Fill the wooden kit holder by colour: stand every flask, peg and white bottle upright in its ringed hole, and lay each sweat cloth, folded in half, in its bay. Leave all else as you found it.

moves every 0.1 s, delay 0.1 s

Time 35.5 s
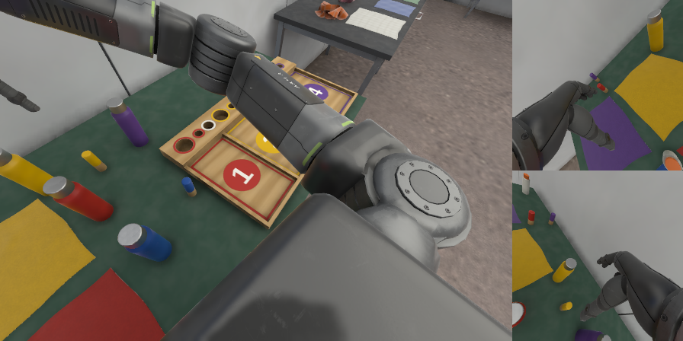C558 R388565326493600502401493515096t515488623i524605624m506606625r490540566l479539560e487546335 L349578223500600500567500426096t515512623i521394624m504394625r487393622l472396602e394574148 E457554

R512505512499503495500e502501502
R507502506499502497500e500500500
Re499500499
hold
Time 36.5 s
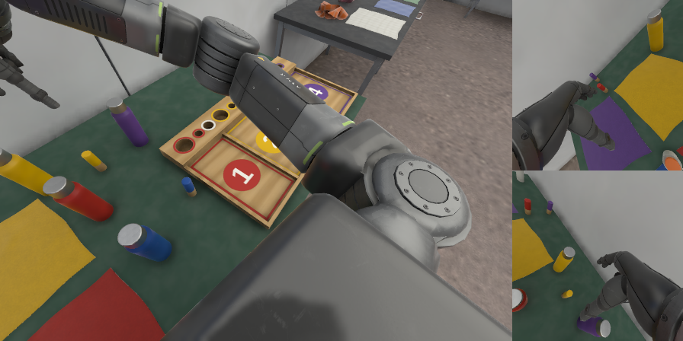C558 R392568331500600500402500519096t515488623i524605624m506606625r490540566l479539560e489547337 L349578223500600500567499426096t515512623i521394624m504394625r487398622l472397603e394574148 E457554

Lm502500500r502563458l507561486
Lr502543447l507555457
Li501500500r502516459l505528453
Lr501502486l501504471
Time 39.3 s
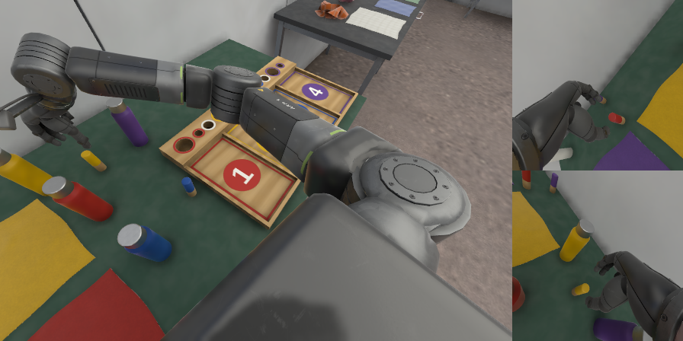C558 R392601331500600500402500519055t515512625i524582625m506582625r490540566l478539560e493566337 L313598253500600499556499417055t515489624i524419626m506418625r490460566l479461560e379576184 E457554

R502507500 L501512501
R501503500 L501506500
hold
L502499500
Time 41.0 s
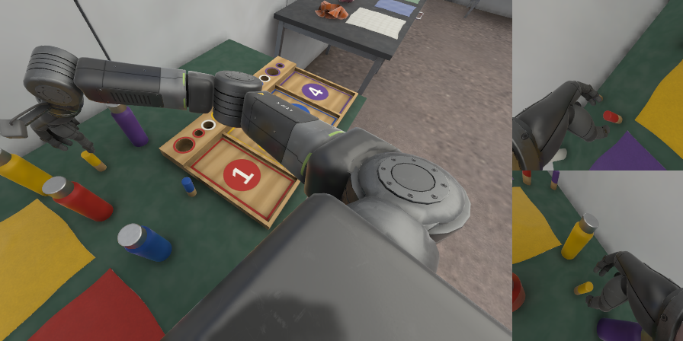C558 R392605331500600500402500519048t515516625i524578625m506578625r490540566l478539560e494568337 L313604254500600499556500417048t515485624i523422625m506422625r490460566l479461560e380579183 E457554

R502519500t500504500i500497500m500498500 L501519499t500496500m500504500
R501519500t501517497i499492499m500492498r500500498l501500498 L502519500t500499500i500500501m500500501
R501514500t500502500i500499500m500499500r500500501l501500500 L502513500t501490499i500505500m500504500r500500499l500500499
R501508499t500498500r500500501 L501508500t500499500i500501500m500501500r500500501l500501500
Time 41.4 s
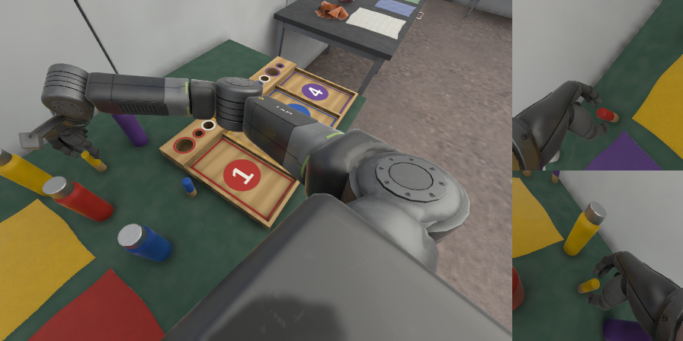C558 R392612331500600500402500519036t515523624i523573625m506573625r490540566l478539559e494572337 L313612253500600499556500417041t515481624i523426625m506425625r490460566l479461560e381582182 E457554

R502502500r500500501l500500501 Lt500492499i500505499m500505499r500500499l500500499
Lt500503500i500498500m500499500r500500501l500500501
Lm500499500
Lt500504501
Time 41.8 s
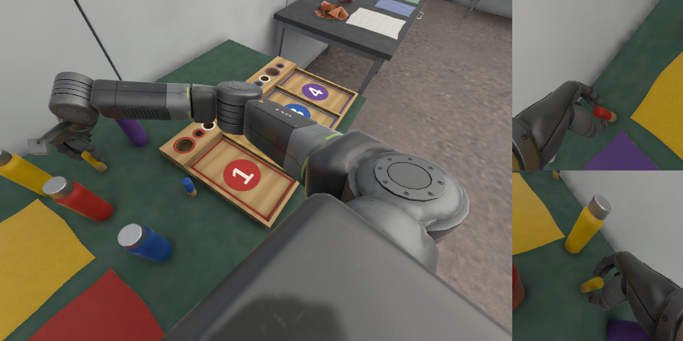C558 R392615331500600500402500519037t515521624i524573625m506573625r490540566l479539560e495573336 L313615254500600500556500417032t515476624i523429625m506428625r490460566l479461559e382583182 E457554

Rt500503500i500497500m500497500 Lt500499500i500502500m500502500
Rt500505500i500495500m500495500 Lt500496500i500504500m500504500
Rt500505500i500495500 Lt500495500i500505500m500504500
Rt500504500i500495500m500495500 Li500504500m500504500
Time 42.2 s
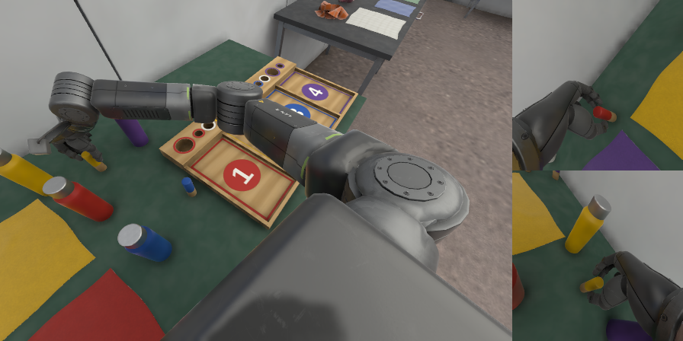C558 R392615331500600500402500519033t515523624i524571625m506571625r490540566l479539560e495573336 L313615254500600500556500417034t515478624i523429625m506429625r490460567l479461560e382583182 E457554

Rt500504500i500495500m500495500 Lt500497500i500504500m500504500
Rt500504500i500495500m500495500 Lt500497500i500504500m500504500
Rt500504500i500495500m500495500 Lt500496500i500504500m500504500
Rt500504500i500495500m500495500 Li500505500m500504500
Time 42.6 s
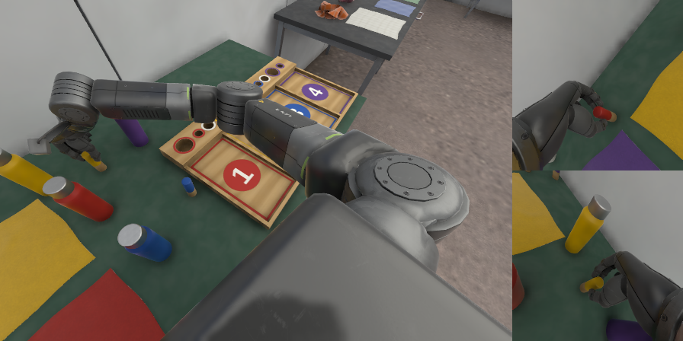C558 R392615331500600500402500519022t515528624i524564625m506565625r490540566l479539560e495573336 L313615254500600500556500417025t515473624i523434625m506434625r490460567l479461560e382583182 E457554

Rt500499500i500499500m500495500 Lt500496500i500505500m500504500
Rt500504499i500498499m500499499 Lt500501500i500499500m500504500
Rt501512497i499495498m500497498r500500498l500500498 Li500499500m500504500
Rt501517495i499493498m500495497r500500497l501500497 Lt500501500m500504501
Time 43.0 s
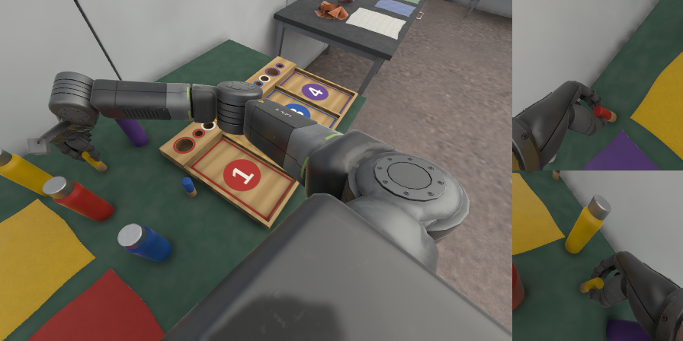C558 R392615331500600500402500519019t515527625i524562626m506561626r490540566l479539560e494573336 L313615254500600500556500417019t515472625i524437626m506438625r490460567l479461560e382583182 E457554

Rt501512497i499495499m500495498r500500497 Lm500505500
Rt501512497i499493498m500494498r500500497l501501497 Lt500496499i500502499m500501499r500500499
Rr500500497 Lt500491498i499505499m500502498r500500498l500500498
Rt501512497l500500498 Lt500490498i499506499r500500497l501500497
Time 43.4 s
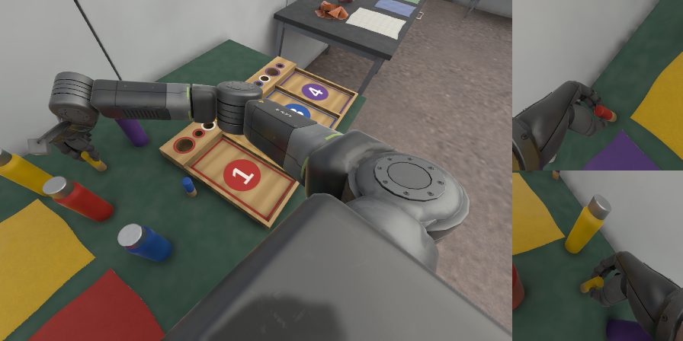C558 R392615331500600500402500519017t515530624i524562626m506562625r490540563l479539556e495573336 L313615254500600500556500417018t515473624i524436626m506443625r490460566l479461560e382583182 E457554

Rt501513496r500500497l500500498 Lm500502499r500500497
Rm500493497l500500498 Lt501492498i499507498m500502499r500500497l501499497
Rt502514496r500501497l500501498 Lt502491498i499508498m500503499r500500497
Ri498492498l500501498 Lt502489497i499508497m500504498r500500497l500500498
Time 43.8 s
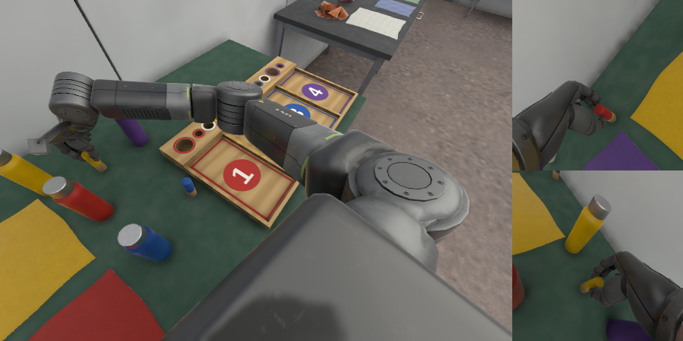C558 R392615331500600500402500519016t515530624i524562625m506562625r490540559l479540554e495573336 L313615254500600500556500417015t514469624i524436626m506443624r490460563l479461557e382583182 E457554

Rr500501498 Lm500503499r500500497l500500498
Rt501515496r500501498 Li499509497m500503499l500500498
R501494500i499492497l500501499 Lr500499497l500499498
R501488500r499501499
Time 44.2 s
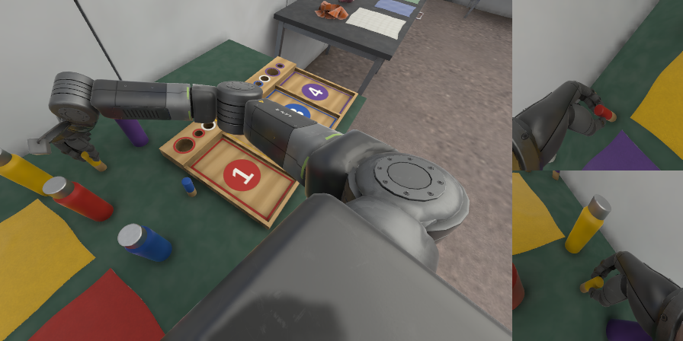C558 R392615331500600500402500519016t515530624i524562626m506562625r490541557l478541552e494573337 L313615254500600500556500417013t514469624i524437625m506445624r490460559l479460554e382583182 E457554

R501478499t502516495i499491497m499492497r499502499 Lt503489497m500501500r500499498l500499498
R501469499
R501460500 Lr500499499
R502456500t502517495
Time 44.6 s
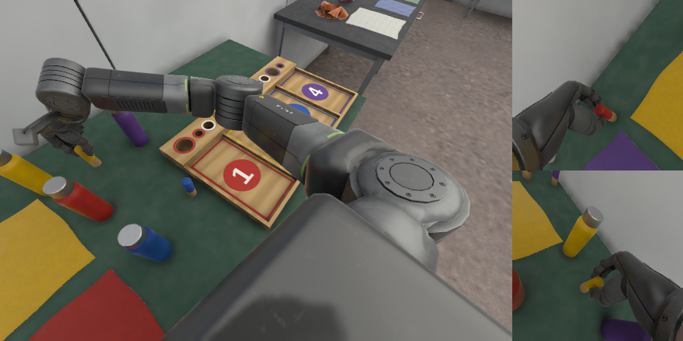C558 R392607331500600500402500519016t515530624i524561625m506561625r490543556l478542551e494570337 L313615254500600500556500417013t515469624i524437625m506445624r490459557l478459552e382583182 E457554

R502454500e493474501
R502454500e493472500 Lr499499499l500499499
R503455502
R507456504
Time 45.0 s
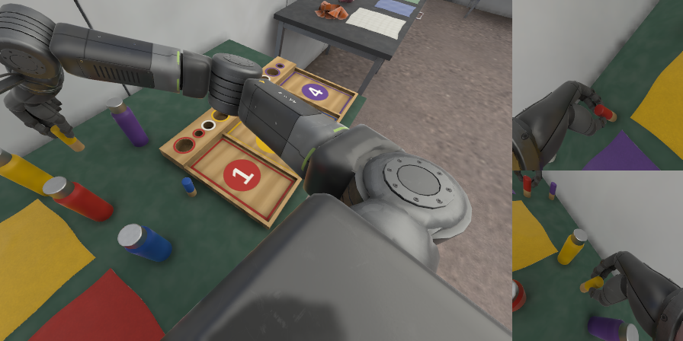C558 R392588331500600500402500519016t515531624i524562626m505561625r490543556l478542551e492560338 L313615254500600500556500417013t515469624i524437625m506445624r490458557l478459551e382583182 E457554

R515461509500501500500 L502499500
R523466515500503500500
R530477521500506500500
R535487524500508500500
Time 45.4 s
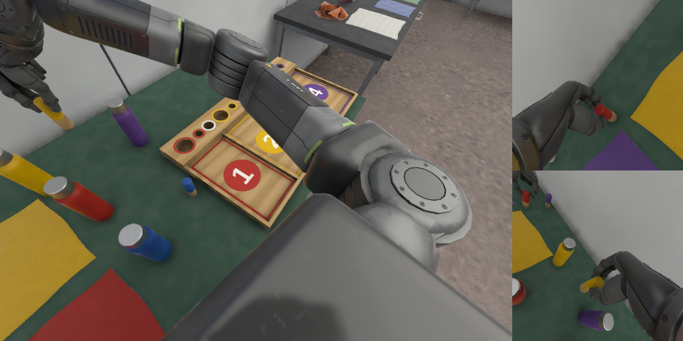C558 R398572334500600500402500521016t515531624i524562626m505561625r490543556l478542551e495552340 L313615254500600500556500417013t515469624i524437625m506445624r490458556l478458551e382583183 E457554

R537495526500508500500
R538499526500508500500e533501516
R537500525500508500500
R538500525500509500500
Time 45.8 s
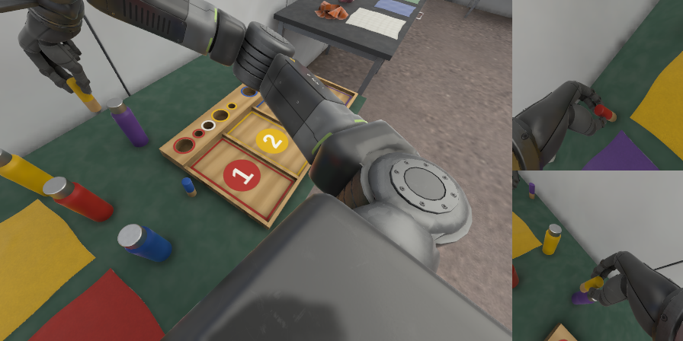C558 R414569346499600501406499534016t515531624i524562626m505561625r490543556l478542551e512552349 L313615253500600500556500417013t515469624i524437625m506445624r490458556l478458551e382583182 E457554

R537500525500509500500
R538501526500508500500
R537500526499508500500
R538501526499508500500
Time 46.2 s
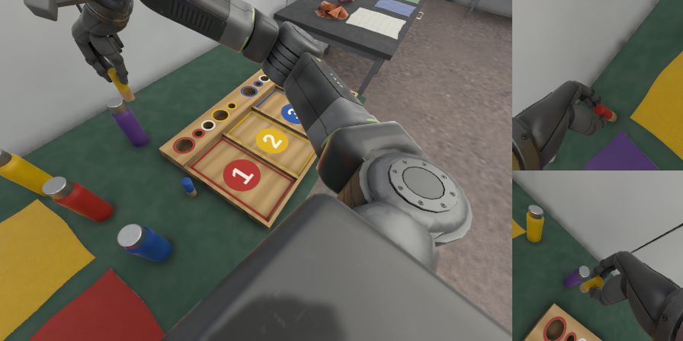C558 R428570355499600501410498544016t515531624i524562626m505561625r490543556l478542551e522554351 L313615253500600500556500417013t515469624i524437625m506445624r490458556l478458551e382583182 E457554

R538501526500508500500
R538500526500509500500e533499503
R537500526500509500500
R537501526500508500500i498490497
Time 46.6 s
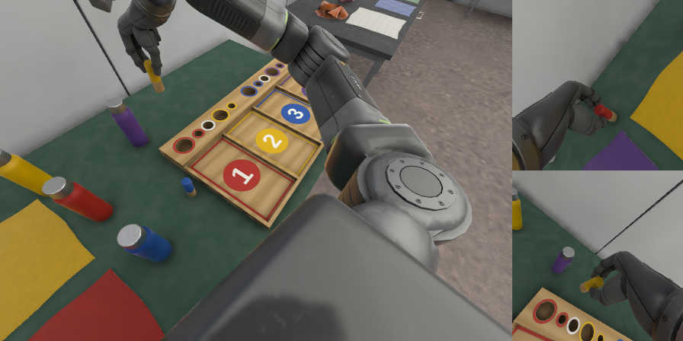C558 R445570367498600500417499556016t515531624i524562626m505561625r490543556l478542551e540555353 L313615253500600500556500417013t515469624i524437625m506445624r490458556l478458551e381583182 E457554

R537500525500508500500
R537501525500508499500
R538500526500509500500
R537501525500509500500 Lt504489497i498510497r500499500
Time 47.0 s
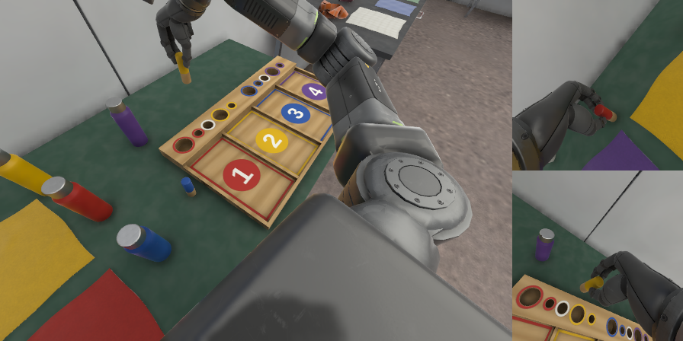C558 R459571377499600501424499565016t515531624i524561626m505561625r490543556l478542551e550555352 L313615253500600500556500417013t515469624i524437625m506445624r490458556l478458551e381583182 E457554

R537502525501508500500
R537505525501508500500e528498493
R534512523500508500500
R531521521500507500500
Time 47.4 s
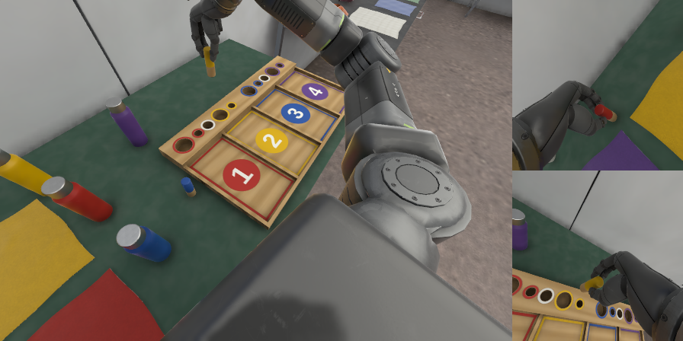C558 R474572387498600501432498573016t515531624i524561626m505561625r490543556l478542551e561556350 L313615253500600500556500417013t516469624i524437625m506445624r490457556l478458551e381583182 E457554

R522531515
R515537510
R508537504
R504532501
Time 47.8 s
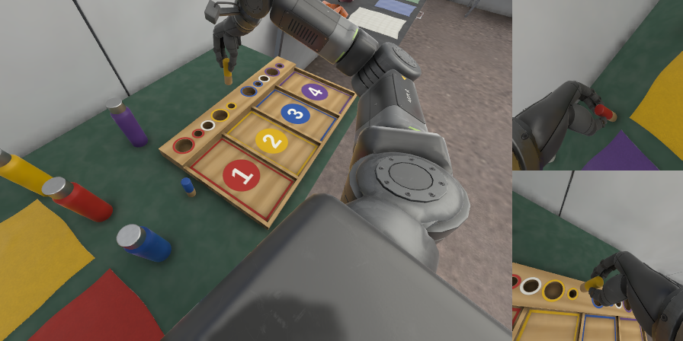C558 R484585394499600501437498577016t515531624i524561626m505561625r490543556l478542551e570559346 L313615253500600499556500417013t516469624i524437625m506445624r490457556l478458551e381583182 E457554

R501523499 Lt501489497
R500514499
R500505499
hold
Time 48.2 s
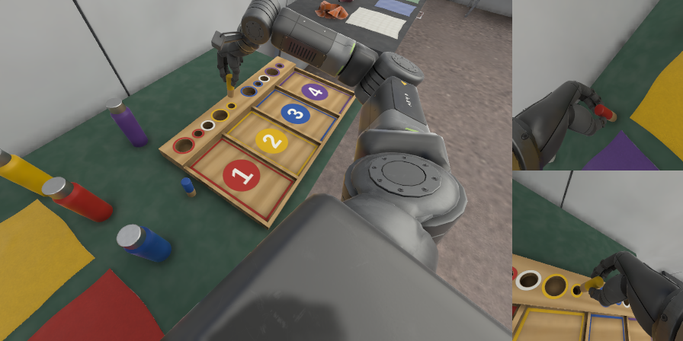C558 R484596395499600501437498577016t515531624i524561626m505561625r490543556l478542551e572561345 L313615253500600499556500417013t516469624i524437625m506445624r490457556l478458551e381583182 E457554

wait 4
R500499499
hold
Ri497489496m501493497
hold
hold
R501503500
R501508500
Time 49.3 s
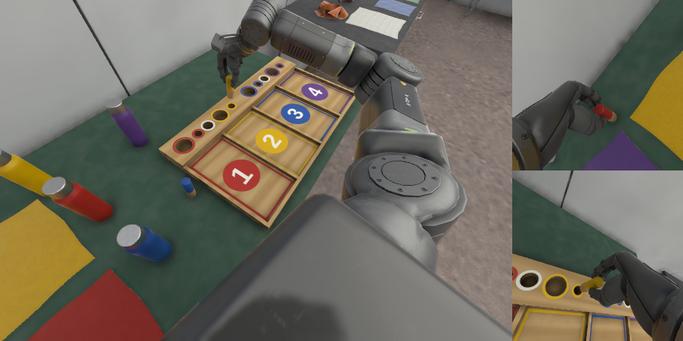C558 R484596395499600501437498577016t515530624i523561625m506561625r490543556l478542551e572561345 L313615253500600499556500417013t515469624i524437625m506445624r490457556l478458551e381583182 E457554

R501512500500501501500
R501513500
R502512499
R501509499499500500500
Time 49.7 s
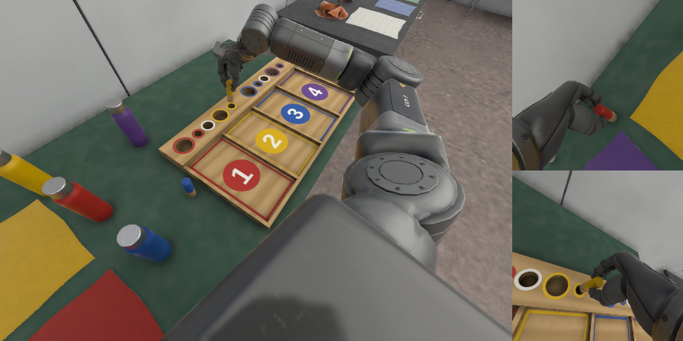C558 R484601395498600501437498578016t515530624i523561625m506561625r490543556l478542551e573563344 L313615253500600499556500417013t515469624i524437625m506445624r490457556l478458551e381583182 E457554

R501506500
R501505500
R501505499
R501505499 Lt503489498i498511497
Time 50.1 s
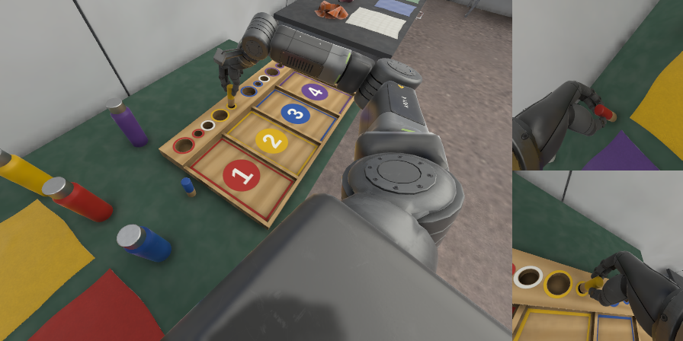C558 R484605395498600500437498578016t515530624i523561625m506561625r490543556l478542551e573564344 L313615253500600499556500417013t515469624i524437625m506445624r490457556l478458551e381583182 E457554

R501504500
R501504500
R500503499
R500502499500500501500
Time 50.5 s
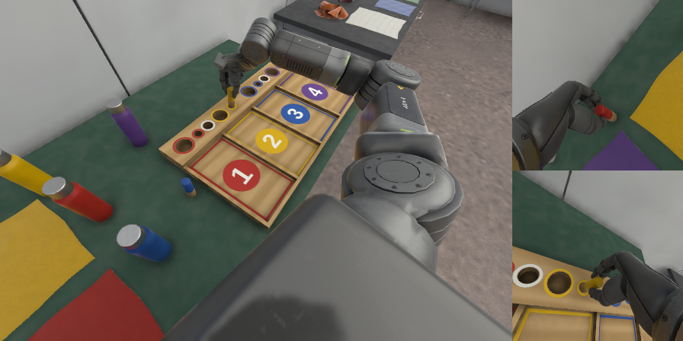C558 R484607395498600500437498578016t515530624i523561625m506561625r490543556l478542551e573564344 L313615253500600500556500417013t516469625i524437626m506445624r490457556l478458551e381583182 E457554

hold
hold
hold
R501501500
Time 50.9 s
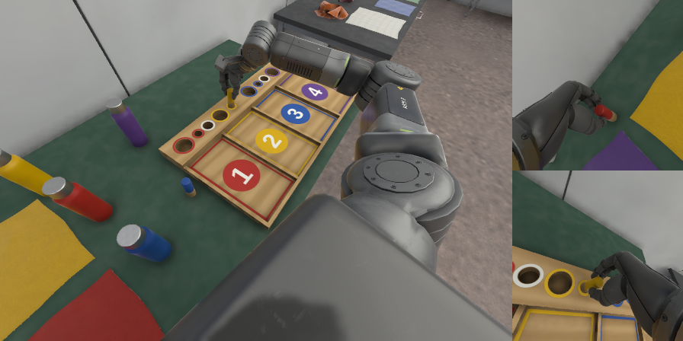C558 R484608395497600500437498578016t515530624i523561625m506561625r490543556l478542551e573564344 L313615253500600499556500417013t516469625i524437626m506445624r490457556l478458551e381583182 E457554

R501504500
R501507499
R501508499
R501507499 Lt503489496m500499500
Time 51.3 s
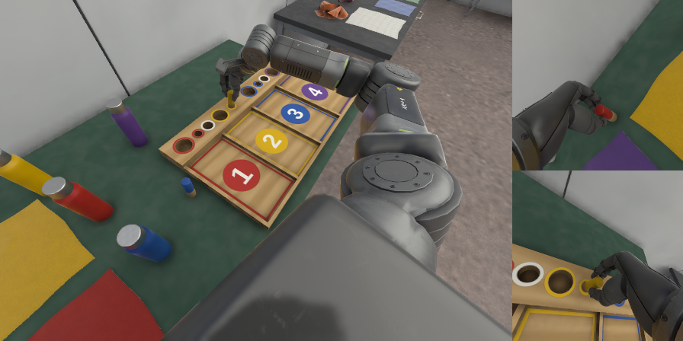C558 R484610395497600500437498578016t515530624i523561625m506561625r490543556l478542551e574565344 L313615253500600499556500417013t516469625i524437626m506445624r490457556l478458551e381583182 E457554

R500506500
hold
hold
R501499499
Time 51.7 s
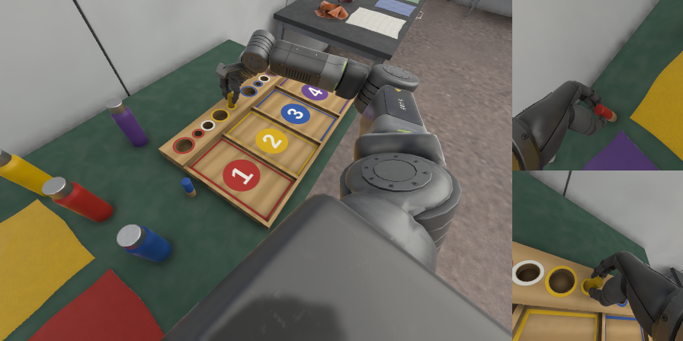C558 R484613395497600500437498578016t515530624i523561625m506561625r490543556l478542551e573566344 L313615253500600499556500417013t516469624i524437626m506444624r490457556l478458551e381583182 E457554

Lt502489497m500501500
Rt501513496i499493498m500495498 Li497512496
Rt500504499i500497499m500498499 Lt502488497
Rt500499500i500501500m500501500
